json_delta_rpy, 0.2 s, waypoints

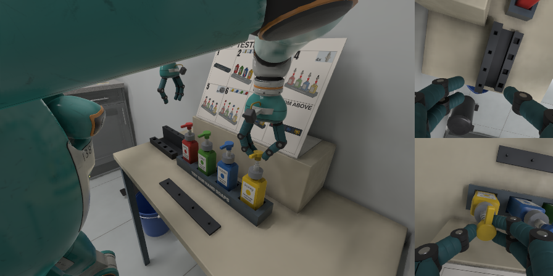R 512 -199 188, 2 1 -100, -43 90 0, 15, tips 0 -16 145, 12 16 146, -12 17 146. L 463 288 219, 0 -1 -100, -91 -42 0, 50, tips 0 34 145, 12 -33 146, -12 -33 147. Base. Camera 205 -490 427, 43 78 -44, 87 -48 0

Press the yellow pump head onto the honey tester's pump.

{"right": {"position": {"x": 0.4, "y": -2.0, "z": -2.0}, "rotation": {"roll": 0.0, "pitch": 0.1, "yaw": 0.0}, "grip": 0.00, "thumb": {"thumb_x": 0.0, "thumb_y": 23.3, "thumb_z": -11.2}, "index": {"index_x": 0.0, "index_y": -18.5, "index_z": -7.1}, "middle": {"middle_x": 0.0, "middle_y": -19.4, "middle_z": -7.6}}, "left": {"position": {"x": 0.4, "y": -0.2, "z": -0.3}, "grip": 0.40, "thumb": {"thumb_x": 0.0, "thumb_y": 0.9, "thumb_z": 0.0}, "index": {"index_x": 0.0, "index_y": -0.1, "index_z": -0.1}, "middle": {"middle_x": 0.0, "middle_y": -0.7, "middle_z": -0.1}}, "base": {"forward": 0.1, "left": 0.0, "turn_left": 0.0}}
